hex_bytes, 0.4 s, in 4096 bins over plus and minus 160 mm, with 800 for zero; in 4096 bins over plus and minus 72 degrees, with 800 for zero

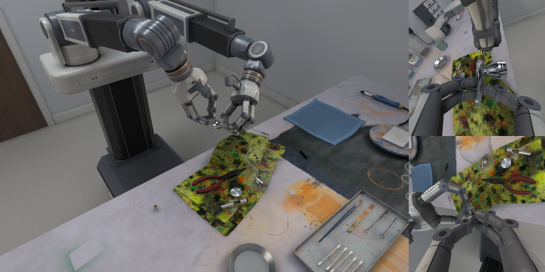R 1 390 574, 40 90 13, -68 39 -62, 0, tips 0 -6 146, 12 5 147, -12 4 146. L 59 441 576, -40 60 -69, -55 45 71, 4, tips 0 14 130, 12 -7 131, -12 -7 131. Camera 543, -2 62 78, 100 3 0

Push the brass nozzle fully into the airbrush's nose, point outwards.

8027ED80B8397B1903FF380080080080080F805800800800800800800800800800FFF8007FF80D8008087EF800800800
